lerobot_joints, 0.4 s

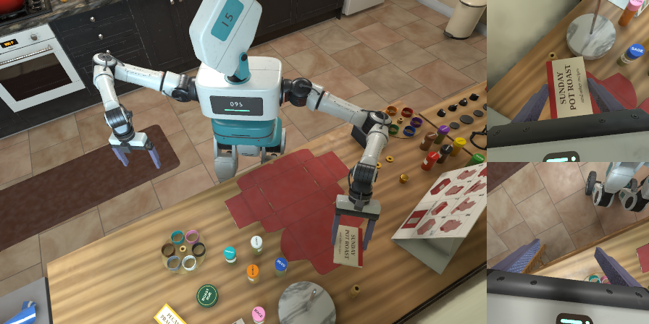R joints -8 114 19 119 -65 87 -146, 348 -371 199, 0 0 -100, 0 100 0, 128. L joints 67 69 -55 93 -105 75 16, 579 430 149, 49 -4 -87, -8 -100 0, 90. Torso joints 296. Base. Camera 1024 207 1166, -59 -14 -80, -14 99 -7
{"right_j1.pos": -8.3, "right_j2.pos": 113.8, "right_j3.pos": 18.6, "right_j4.pos": 118.8, "right_j5.pos": -64.9, "right_j6.pos": 86.5, "right_j7.pos": -146.3, "right_grip.pos": 100, "left_j1.pos": 67.5, "left_j2.pos": 69.1, "left_j3.pos": -54.9, "left_j4.pos": 93.0, "left_j5.pos": -105.3, "left_j6.pos": 75.4, "left_j7.pos": 15.8, "left_grip.pos": 70, "t1.pos": 296.1, "forward.pos": 0.0, "left.pos": 0.0, "turn_left.pos": 0.0}

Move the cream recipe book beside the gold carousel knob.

{"right_j1.pos": -8.3, "right_j2.pos": 113.9, "right_j3.pos": 18.7, "right_j4.pos": 118.9, "right_j5.pos": -64.8, "right_j6.pos": 86.5, "right_j7.pos": -146.2, "right_grip.pos": 100, "left_j1.pos": 67.2, "left_j2.pos": 69.8, "left_j3.pos": -54.8, "left_j4.pos": 93.3, "left_j5.pos": -104.9, "left_j6.pos": 75.0, "left_j7.pos": 15.5, "left_grip.pos": 67, "t1.pos": 296.1, "forward.pos": -21.5, "left.pos": -1.6, "turn_left.pos": 7.4}
